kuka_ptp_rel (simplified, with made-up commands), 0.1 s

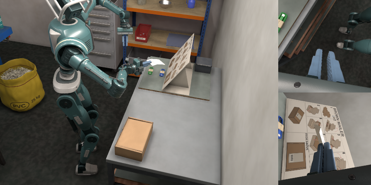R joints 64 34 -100 110 -40 -57 18, 529 -9 185, 89 45 0, 1 -1 100, 0. L joints 116 67 -118 121 112 -65 -43, 378 208 211, 0 -38 -93, -100 0 0, 12. Torso joints 478. Base. Camera 251 -1525 1174, 11 77 -63, 99 -11 3

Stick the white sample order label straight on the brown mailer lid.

R: PTP_REL {A1 -0.02, A2 0.14, A3 0.00, A4 0.10, A5 -0.10, A6 0.02, A7 0.09}
R: GRIP(0.0)
L: PTP_REL {A1 0.05, A2 -0.11, A3 0.02, A4 0.10, A5 -0.04, A6 0.02, A7 0.21}
SET_base({forward 0.0, left -0.5, turn_left -0.14})
